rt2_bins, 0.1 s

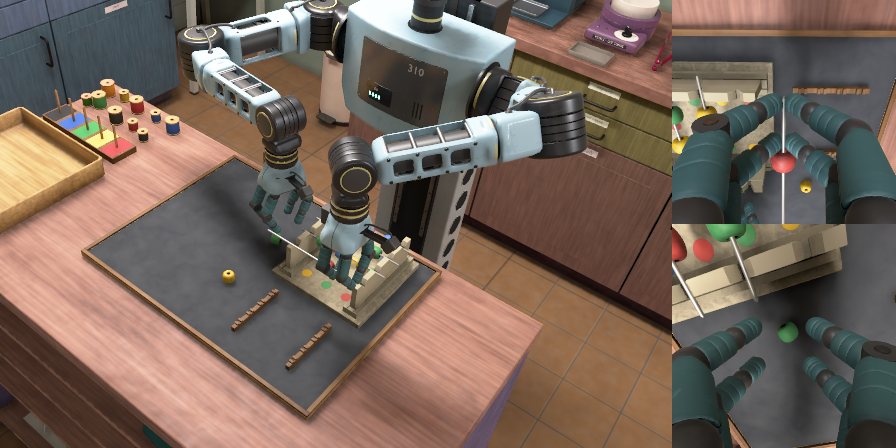R 427 -37 85, 0 5 -100, 96 -29 -1, 32, tips 19 -24 131, 19 24 131, -19 24 131, -19 -24 131. L 515 173 143, 0 5 -100, 100 0 0, 0, tips 19 8 131, 19 -8 131, -19 -8 131, -19 8 131. Base. Camera 1174 576 949, -62 -41 -67, -61 79 8

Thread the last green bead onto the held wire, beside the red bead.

0 128 127 128 127 129 106 181 128 128 128 128 128 128 128 128 128 128 128 128 128 128 128 128 128 128 255 128 128 128 128 128 128 128 128 128 128 128 128 128 128 128
